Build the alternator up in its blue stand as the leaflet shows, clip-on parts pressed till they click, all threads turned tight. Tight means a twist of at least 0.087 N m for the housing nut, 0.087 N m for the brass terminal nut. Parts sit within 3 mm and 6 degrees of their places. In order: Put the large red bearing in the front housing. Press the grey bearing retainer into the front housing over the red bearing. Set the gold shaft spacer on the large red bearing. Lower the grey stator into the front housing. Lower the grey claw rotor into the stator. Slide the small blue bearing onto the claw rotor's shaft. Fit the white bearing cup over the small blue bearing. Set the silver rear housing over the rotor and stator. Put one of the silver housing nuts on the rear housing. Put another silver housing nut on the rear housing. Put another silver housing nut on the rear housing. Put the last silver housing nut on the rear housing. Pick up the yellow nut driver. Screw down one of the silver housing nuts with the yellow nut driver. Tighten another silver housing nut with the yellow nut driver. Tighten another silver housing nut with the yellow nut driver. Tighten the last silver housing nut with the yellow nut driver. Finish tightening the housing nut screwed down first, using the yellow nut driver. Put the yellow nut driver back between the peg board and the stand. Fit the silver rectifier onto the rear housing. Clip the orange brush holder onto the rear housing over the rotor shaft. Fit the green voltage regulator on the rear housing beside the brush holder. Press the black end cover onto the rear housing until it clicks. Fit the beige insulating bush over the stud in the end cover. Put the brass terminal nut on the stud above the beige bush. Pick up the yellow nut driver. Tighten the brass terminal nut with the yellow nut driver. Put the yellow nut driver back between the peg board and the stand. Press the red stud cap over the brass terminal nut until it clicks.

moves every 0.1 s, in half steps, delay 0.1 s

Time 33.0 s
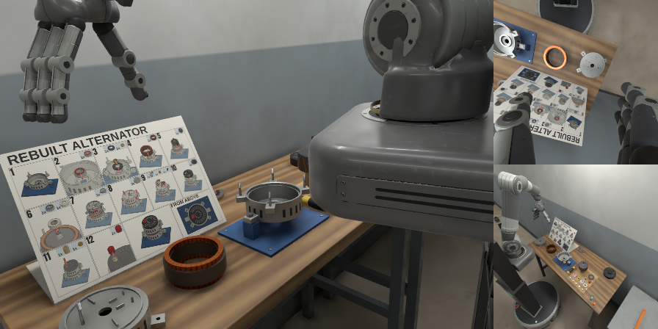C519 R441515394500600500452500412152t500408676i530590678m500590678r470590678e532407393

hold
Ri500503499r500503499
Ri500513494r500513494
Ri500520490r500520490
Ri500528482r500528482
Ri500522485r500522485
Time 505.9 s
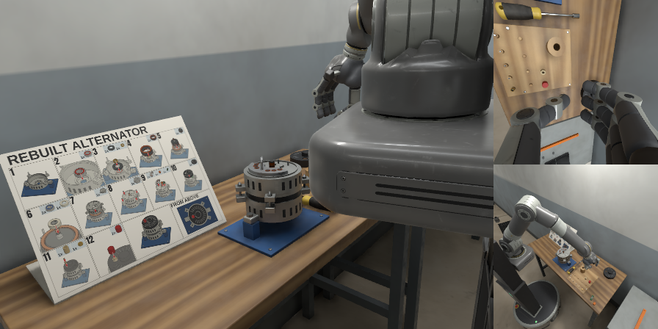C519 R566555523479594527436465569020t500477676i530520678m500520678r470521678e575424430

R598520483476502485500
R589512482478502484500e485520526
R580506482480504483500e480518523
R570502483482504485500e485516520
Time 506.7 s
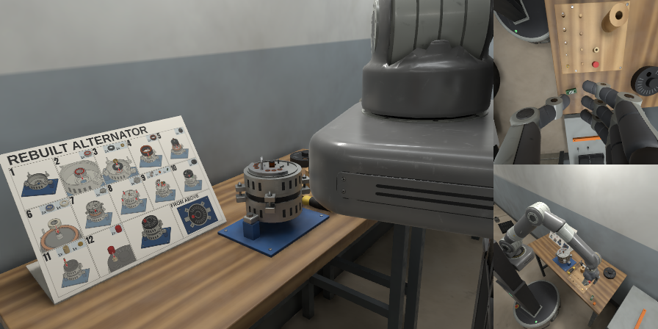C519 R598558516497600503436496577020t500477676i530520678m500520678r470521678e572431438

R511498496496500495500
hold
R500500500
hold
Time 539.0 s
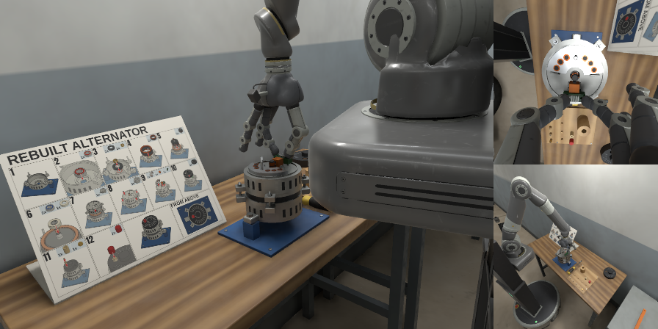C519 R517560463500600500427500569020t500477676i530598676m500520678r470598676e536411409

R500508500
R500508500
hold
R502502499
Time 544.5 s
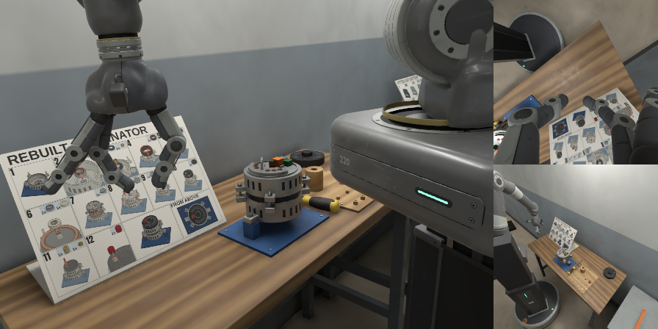C519 R456545380500600500401500483026t500474676i530623659m500523678r470623659e523406361

R501498502 B500500568
B500500563
B500500558
B500500552
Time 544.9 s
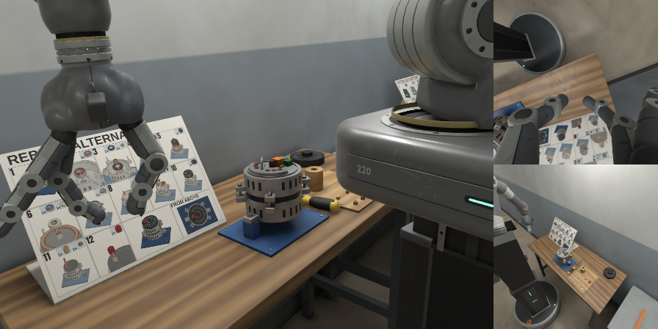C519 R455545356500600500407500462026t500474676i530623659m500523678r470623659e524406351

B500499546
B501499540
R501500502 B501499533
B500499526
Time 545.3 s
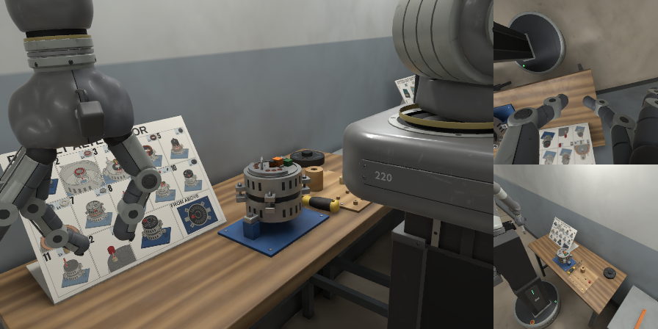C519 R457545339500600500414500449026t500474676i530623659m500523678r470623659e526406345

B500499519
B500499511
R498500501
B495499497
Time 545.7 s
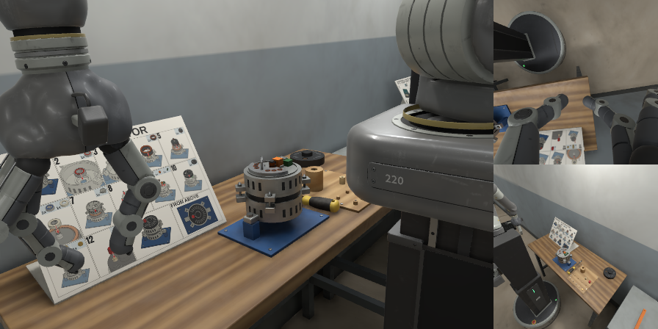C519 R458545332500600500417500444026t500474676i530623659m500523678r470623659e527406342

B487500492
B479500486
B471500480
R501500502 B463501474
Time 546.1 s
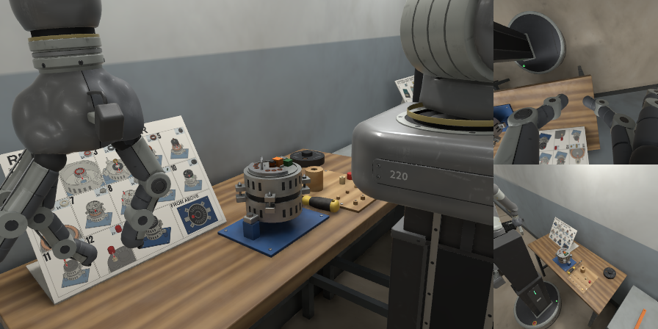C519 R461545337500600500417500445026t500474676i530623659m500523678r470623659e530406347

R501500504 B456501470
B450501469
B444502465
B440503462
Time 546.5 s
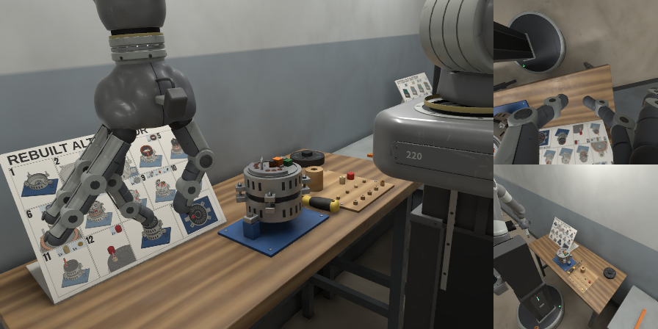C519 R473545360500600500413500451026t500474676i530623659m500523678r470623659e542406364

B436503462
B434503463
B432503462
B431503462
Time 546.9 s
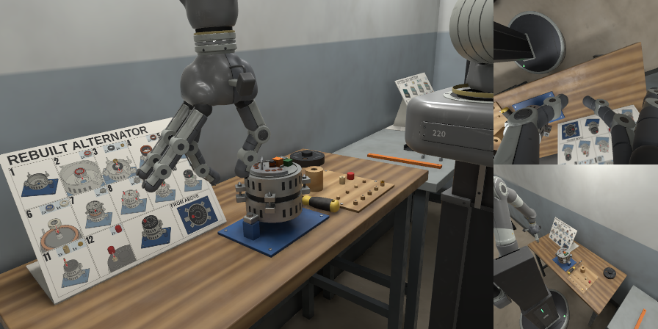C519 R492545391500600500408500461026t500474676i530623659m500523678r470623659e562406387

B432503462
B434503464
B436503466
B440503469
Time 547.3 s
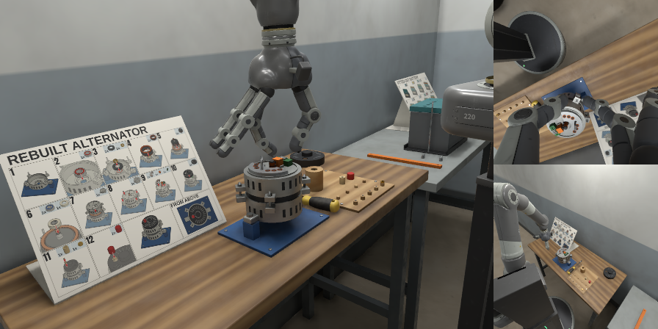C519 R518545423500600500404500473026t500474676i530623659m500523678r470623659e586406410

B445502472
B450502476
B456502478
B464502482
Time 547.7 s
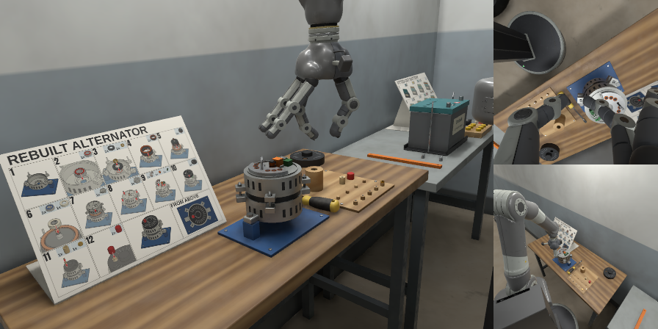C519 R541545445500600500402500482026t500474676i530623659m500523678r470623659e608406427

R497500499 B471501487
B479501491
B487501494
hold
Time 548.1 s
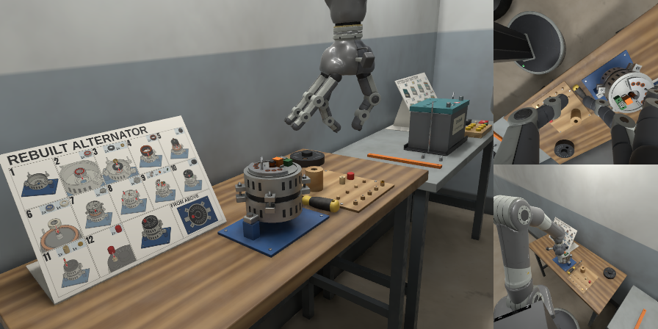C519 R554545456500600500401500487026t500474676i530623659m500523678r470623659e620406434

hold
hold
hold
Rm500501500 B500500500
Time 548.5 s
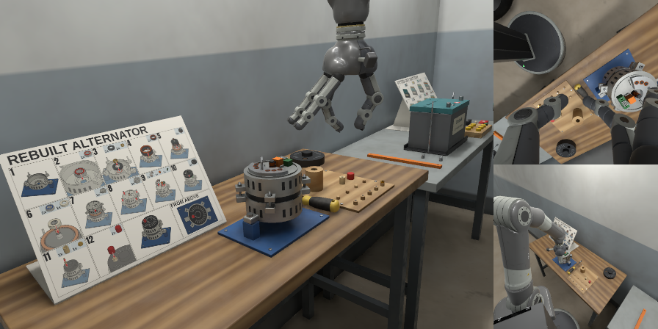C519 R555545457500600500401500487026t500474676i530623659m500523678r470623659e621406435

R501498502t500499500m500502500
R498498507
R499502523
R498508540t500499500
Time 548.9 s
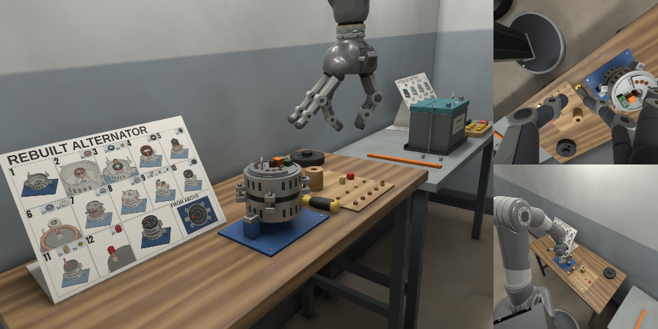C519 R555545458500600500401500487028t500473676i530623659m500525678r470623659e621406436

R496514560
R494518578
R494522590
R494526597
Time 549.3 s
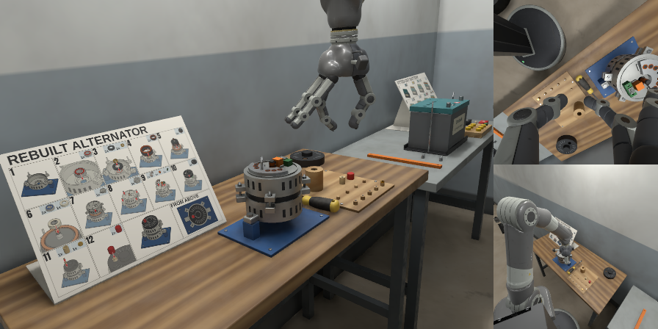C519 R554548470500600500401500487029t500473676i530623659m500525678r470623659e616408440

R494526599
R495526601
R495526601
R494526599
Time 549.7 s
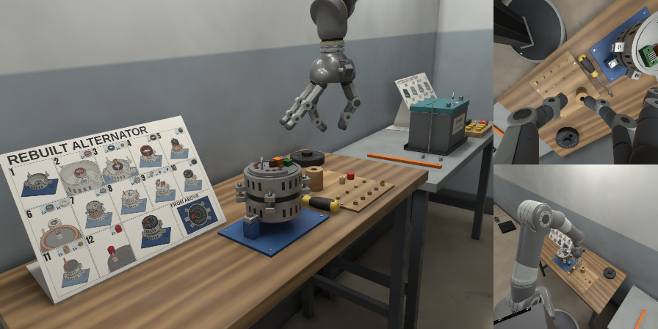C519 R553554492500600499401500487029t500473676i530623659m500525678r470623659e608414451

R494526597
R494528597
R494528599501502502500
R494526599
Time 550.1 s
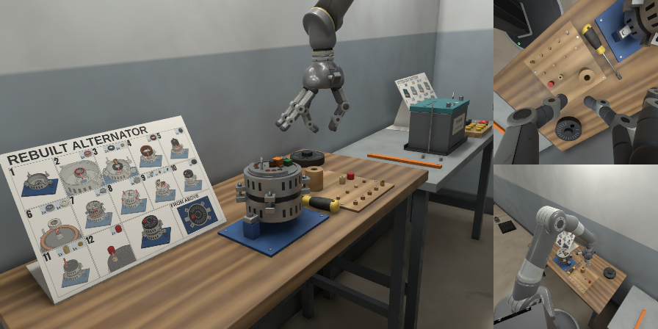C519 R551561517501600499401500487029t500473676i530623659m500525678r470623659e601426467

R494526599
R494526597
R494526597
R494526599
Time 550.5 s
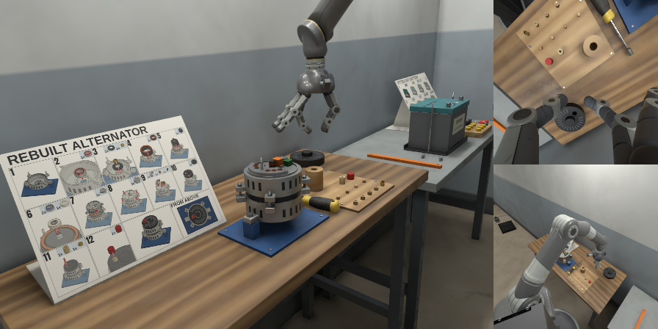C519 R549566537500600499401500488029t500473676i530623659m500525678r470623659e598435477

R495526601
R494528597
R494530592
R495534582
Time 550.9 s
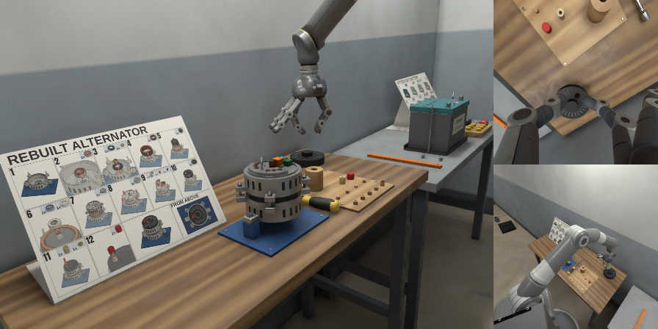C519 R548572559500600499401500488029t500473676i530623659m500525678r470623659e596451491

R496538564503502501500
R498538545
R497536524
R499530511
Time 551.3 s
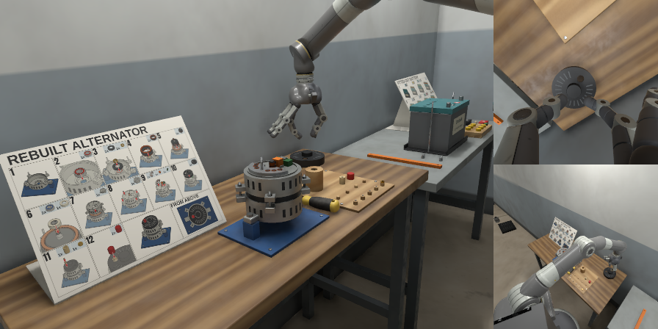C519 R547580574500600499401500488029t500473676i530623659m500525678r470623659e595468500

R499520503
R500508500
hold
R500500500
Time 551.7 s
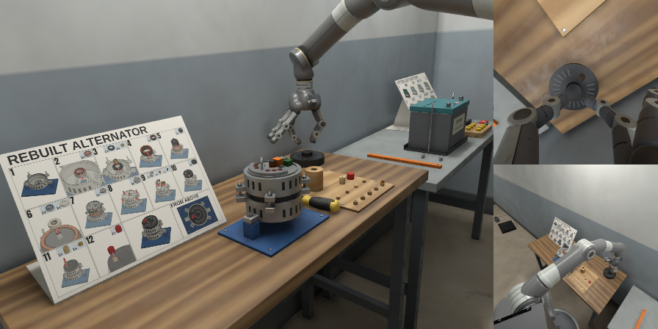C519 R547585575500600500401500488029t500473676i530623659m500525678r470623659e595472501

hold
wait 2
R502506499
R502512499
R502520499
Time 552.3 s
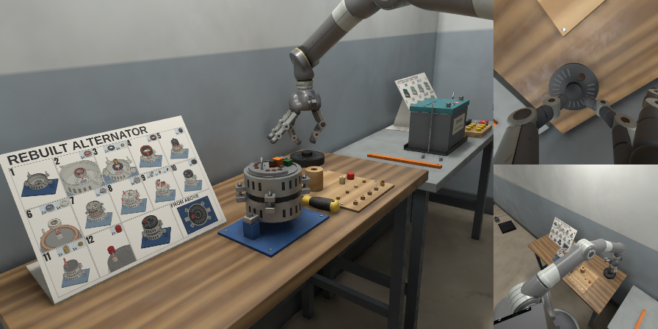C519 R547585575500600500401500488029t500473676i530623659m500525678r470623659e595472501

R503524501
R503524501
R502520499
R500514500
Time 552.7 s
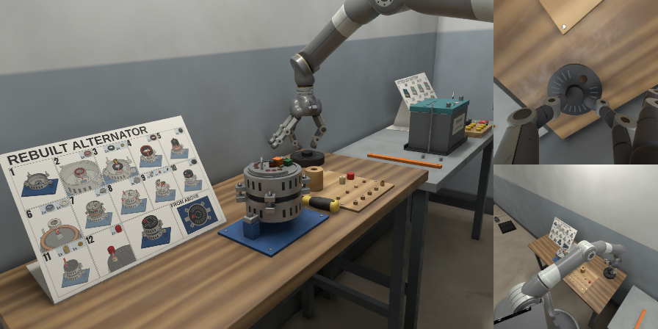C519 R547590576500600500401500488029t500473676i530623659m500525678r470623659e595476502

R500506500
R500502500
hold
hold
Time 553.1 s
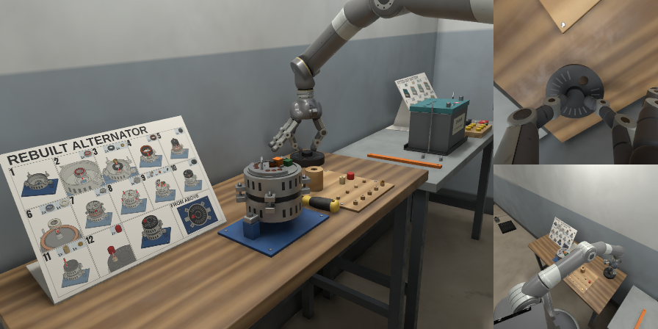C519 R548593576500600500401500488029t500473676i530623659m500525678r470623659e595477502

Rt500504500i500502498m500496500r500502498
Rt500505500m500495500
Rt500505500m500495500
Rt500505500m500495500
Rt500505500m500494500
Rt500505500
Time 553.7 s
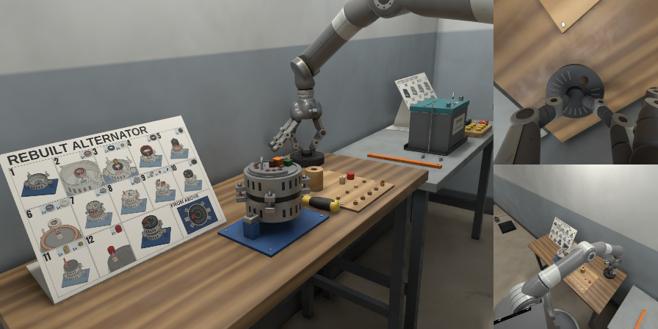C519 R547592576500600500401500488021t500477676i530622659m500521678r470622659e595477502

Rt500506500m500493500
Rt500505500m500498499
Rt500504498i500502498m500493497r500502498
Rt500507497i500499501m500487495r500499501
Rt500509496i500494505m500482493r500494505
Rt500510496i500492507r500492507
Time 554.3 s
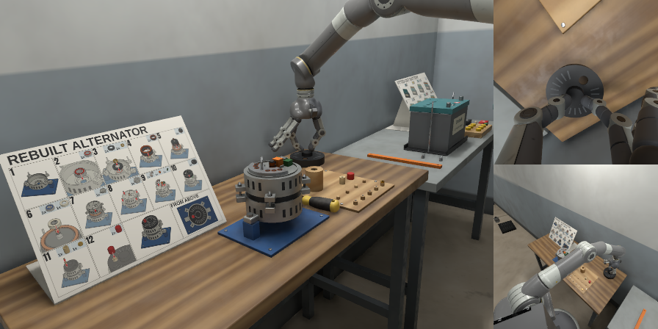C519 R547592576500600500401500488015t500481676i530621660m500519679r470621660e595477502

Ri500491507r500491507
Ri500492506r500492506
hold
hold
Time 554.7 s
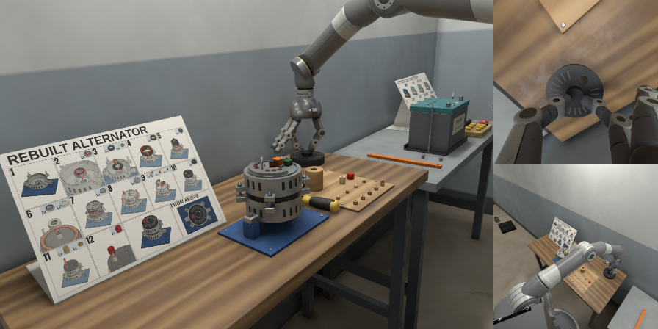C519 R547592576500600500401500488015t500480676i530610669m500519679r470610669e595477502

R500500500i500498501r500498501
R499494498
R499482496
R498470492i500497502r500497502
R495460478500502500500i500495503r500495503
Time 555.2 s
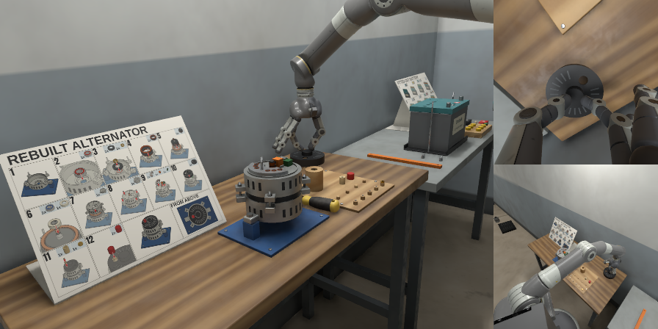C519 R547589575500600500401500488015t500480676i530608670m500519679r470608670e595474501

R490456461500504500500
R481454443500506500500i500498501r500498501
R476456426499506498500i500498501r500498501
R473460416499508498500
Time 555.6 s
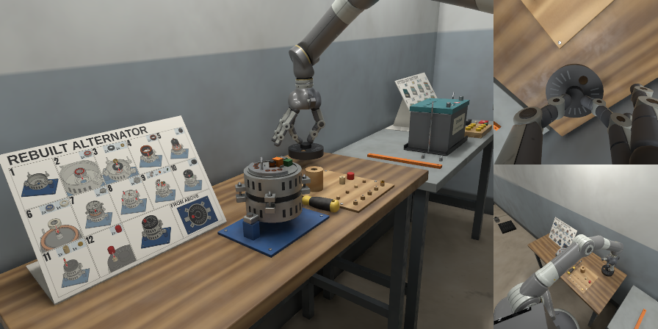C519 R545581567499600500400499491015t500480676i530603673m500519679r470603673e594463496

R471462411499508498500
R470462409499508498500
R470462409498508501500i500498501r500498501
R472462408498508501500
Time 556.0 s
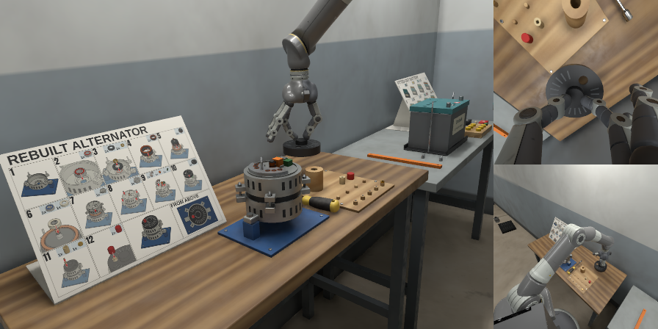C519 R538572545500600500400500498015t500480676i530602673m500519679r470602673e590445480

R473462410499510498500
R470464409499510498500
R470464409497508499500
R471462411497508499500
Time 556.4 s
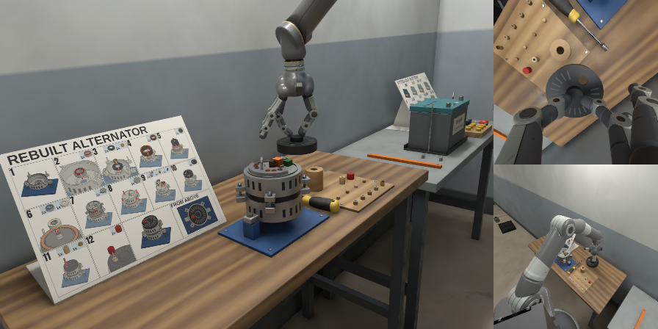C519 R531563524500600500400500505015t500480676i530601674m500519679r470601674e589435467

R471462411499508498500
R470464409500508500500
R470464409500508500500
R473462410497508499500
